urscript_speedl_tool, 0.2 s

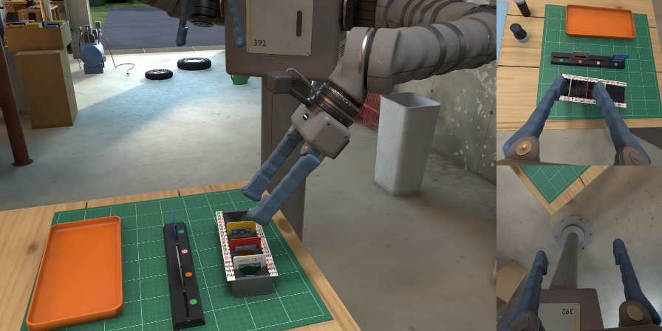R -85 132 973, 0 100 0, -98 0 21, 124. L 14 300 540, -60 80 -8, -14 0 99, 56. Camera 436, 0 41 91, 100 0 0

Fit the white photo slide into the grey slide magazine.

speedl(in_tool([0.000, 0.000, 0.000, 0.00, 0.00, 0.00]), a=5) # right
rq_move(0) # right
speedl(in_tool([0.008, 0.058, -0.085, -0.02, -0.01, -0.03]), a=5) # left
rq_move(91) # left
